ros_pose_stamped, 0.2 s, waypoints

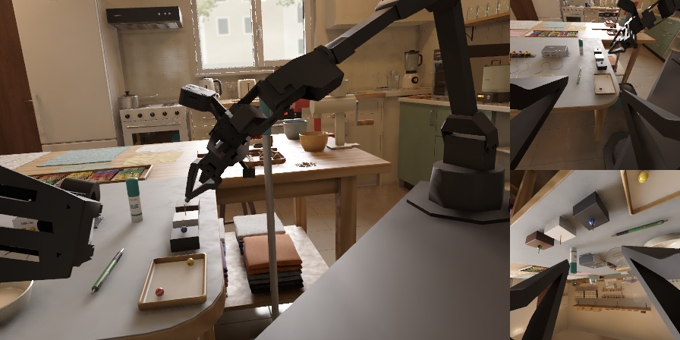R 413 -71 118, 67 23 -71, -43 90 -11, 66. L 258 232 198, 59 -73 -34, -80 -56 -21, 66. Camera -43 345 288, 60 -76 -24, -79 -61 -6
right_pose: {position: {x: 0.4128, y: -0.0708, z: 0.1178}, orientation: {x: -0.225, y: 0.895, z: 0.034, w: 0.382}}
right_gripper: {position: 0.0660}
left_pose: {position: {x: 0.2581, y: 0.2316, z: 0.1977}, orientation: {x: 0.697, y: -0.432, z: 0.541, w: 0.187}}
left_gripper: {position: 0.0660}

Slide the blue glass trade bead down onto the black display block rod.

finished: true
